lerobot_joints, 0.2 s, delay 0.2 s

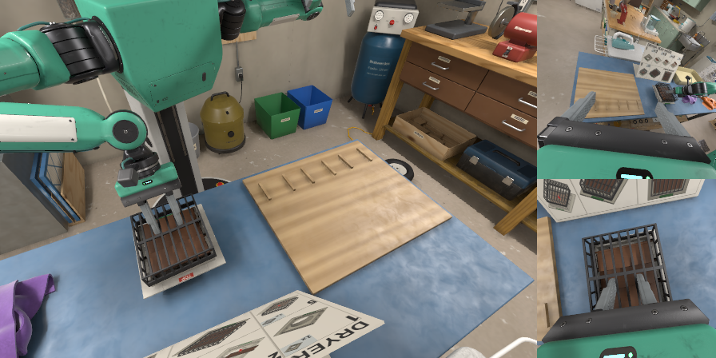R joints 114 65 -125 134 -118 71 95, 496 -312 964, 41 -11 -91, -35 -94 -5, 38. L joints 62 84 -21 132 107 -62 -156, 454 282 1275, 63 -59 -51, -58 -79 21, 110. Torso joints 630. Camera 878 -409 1430, -48 52 -71, 73 68 1
{"right_j1.pos": 114.5, "right_j2.pos": 65.0, "right_j3.pos": -125.0, "right_j4.pos": 133.5, "right_j5.pos": -117.6, "right_j6.pos": 71.2, "right_j7.pos": 94.7, "right_grip.pos": 34, "left_j1.pos": 61.8, "left_j2.pos": 83.9, "left_j3.pos": -21.4, "left_j4.pos": 132.0, "left_j5.pos": 107.0, "left_j6.pos": -62.3, "left_j7.pos": -155.6, "left_grip.pos": 100, "t1.pos": 630.2}

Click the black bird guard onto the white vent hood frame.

{"right_j1.pos": 109.4, "right_j2.pos": 63.1, "right_j3.pos": -123.5, "right_j4.pos": 134.4, "right_j5.pos": -124.2, "right_j6.pos": 74.4, "right_j7.pos": 98.2, "right_grip.pos": 0, "left_j1.pos": 61.9, "left_j2.pos": 83.8, "left_j3.pos": -21.4, "left_j4.pos": 132.0, "left_j5.pos": 106.9, "left_j6.pos": -62.4, "left_j7.pos": -155.5, "left_grip.pos": 100, "t1.pos": 629.9}
